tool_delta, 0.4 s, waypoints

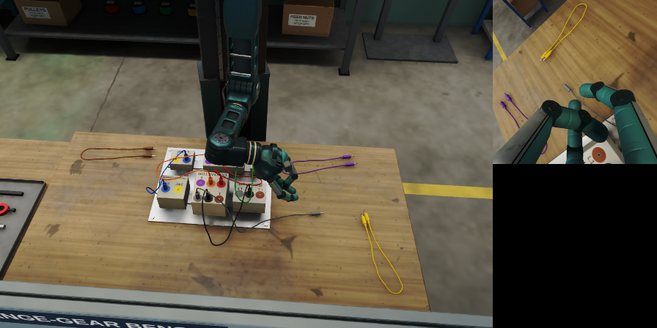R 131 860 612, 63 74 -25, -77 56 -29, 24, tips 0 29 106, 14 8 152, -14 8 152. Base. Camera 1866, 0 77 63, 100 0 0

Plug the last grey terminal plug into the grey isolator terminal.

R433528614515466528499t500500499i500501500m500501500 B500500500
